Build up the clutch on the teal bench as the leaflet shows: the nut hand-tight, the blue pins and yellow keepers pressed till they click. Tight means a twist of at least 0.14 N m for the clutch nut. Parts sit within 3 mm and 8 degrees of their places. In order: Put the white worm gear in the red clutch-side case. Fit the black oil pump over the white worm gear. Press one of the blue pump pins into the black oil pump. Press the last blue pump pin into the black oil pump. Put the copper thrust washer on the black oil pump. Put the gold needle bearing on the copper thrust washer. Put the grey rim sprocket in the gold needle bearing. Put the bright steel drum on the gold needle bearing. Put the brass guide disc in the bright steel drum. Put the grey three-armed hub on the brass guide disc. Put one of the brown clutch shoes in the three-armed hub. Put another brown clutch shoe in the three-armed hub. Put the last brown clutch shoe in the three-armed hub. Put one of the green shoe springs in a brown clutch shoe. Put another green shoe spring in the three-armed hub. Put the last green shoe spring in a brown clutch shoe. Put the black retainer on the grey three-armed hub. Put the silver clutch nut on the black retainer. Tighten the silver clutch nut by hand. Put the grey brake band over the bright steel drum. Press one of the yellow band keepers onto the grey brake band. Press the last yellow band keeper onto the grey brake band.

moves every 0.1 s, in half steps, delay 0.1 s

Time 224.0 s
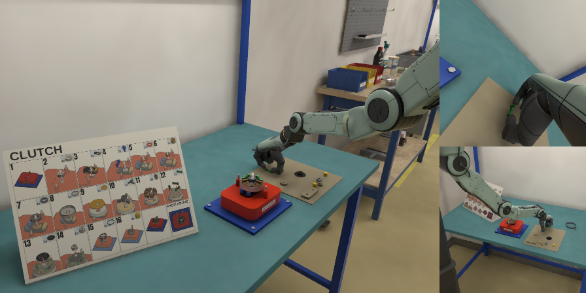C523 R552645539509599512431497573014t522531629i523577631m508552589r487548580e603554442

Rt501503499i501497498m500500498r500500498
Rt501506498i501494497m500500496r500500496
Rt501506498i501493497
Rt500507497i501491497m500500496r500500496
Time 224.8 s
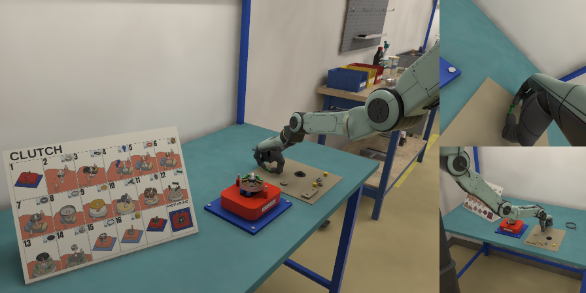C523 R552645539509599512431497573014t523532629i523578631m508552581r487549572e603554442

R500484500m500500496r500501497
R499466498
R494452484503496500500m500501497r500501497
R490448469502492499500
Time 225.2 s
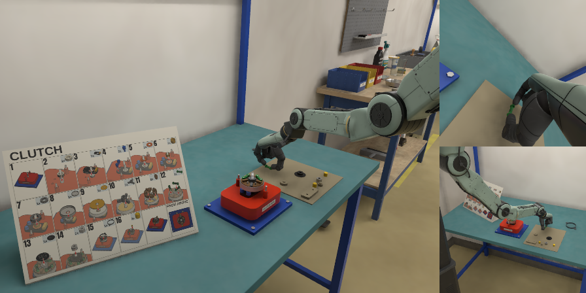C523 R551638538509599513431496572014t523533629i523578631m508553577r487550569e605558437

R482448452500488500500
R475452434498482501500m500501499r500501499
R469458418497478500500
R466458411499476498500
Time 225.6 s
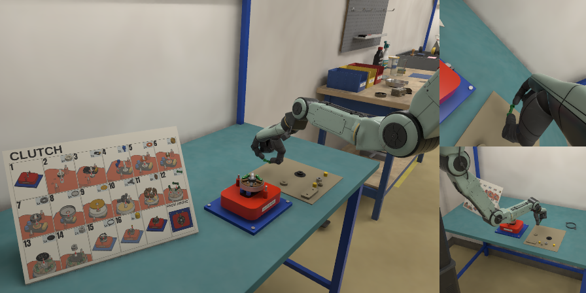C523 R546627524507599514422496563014t523533629i523578631m508554575r487551568e608565424

R466456408499474498500
R465456407497474500500
R465456407497474500500
R466458408497474500500
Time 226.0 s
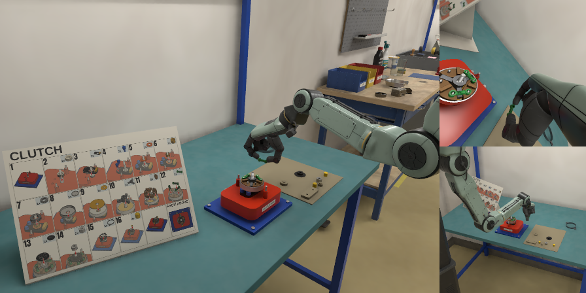C523 R539617503505599516411497546014t523533629i523578631m508554575r487551567e611570412

R464456409497474500500
R464456409497474500500
R468464414498476501500
R472482424498480501500
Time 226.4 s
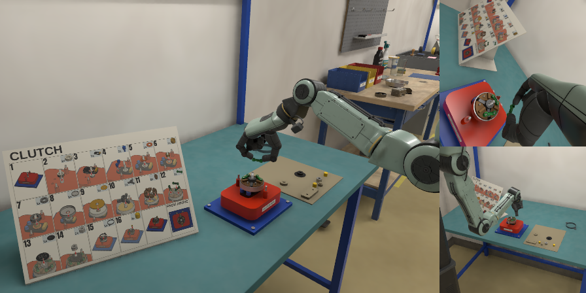C523 R531608483501599516404496529014t523533629i523578631m508554575r487551567e613572404

R478506440497484500500
R483536459497488500500
R488554474497492500500t500505498i502491496
R494546487t500506498
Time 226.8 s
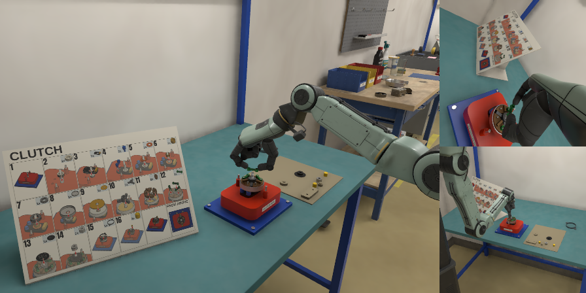C523 R528613473501599516402497520014t523533629i523578631m508554575r487551567e615573401

R499526496500498500500
R502510499
Rt499507497
R500500500
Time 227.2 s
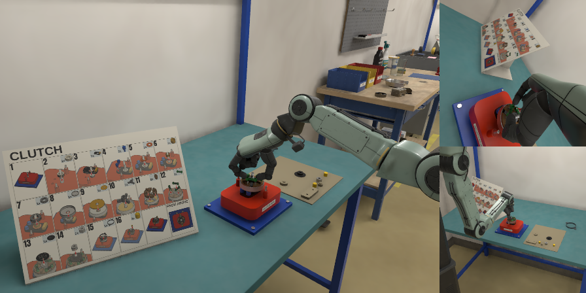C523 R528618472500599515402498519015t523533629i524578631m508554575r487551567e615573400

hold
hold
hold
hold
R500500500500496500500
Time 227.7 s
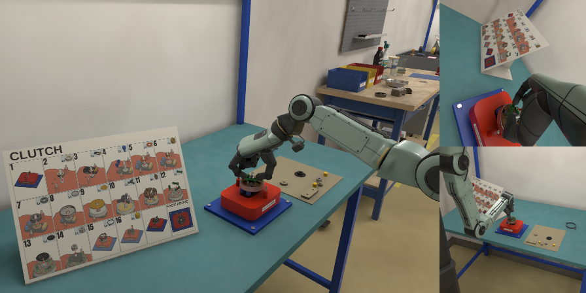C523 R527618472500599515402497519014t521533629i524578631m508554575r487551567e615573400

R502500499500494500500
R502500499498492501500
R502502499498492501500
R500508500500494500500
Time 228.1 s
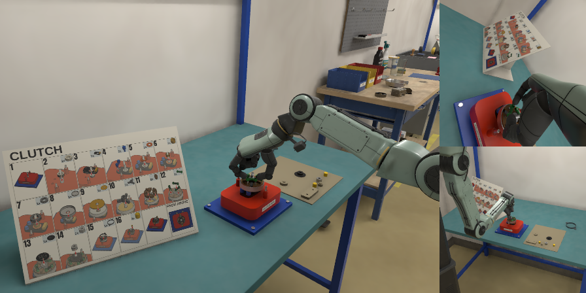C523 R528618472499599515401497515014t521533629i524578631m508554575r487551567e615573400

R500512500
R500508500
hold
hold
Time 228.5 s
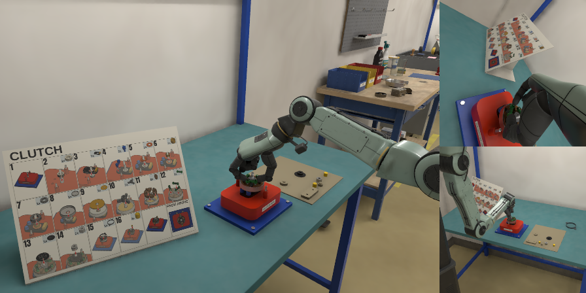C523 R528620472499599515401497512014t521533629i524578631m508554575r487551567e615573400

Rt501505498i501493497
Rt500502499i500498499
Rt500499500i500501500
hold
Rt500498500i500501500
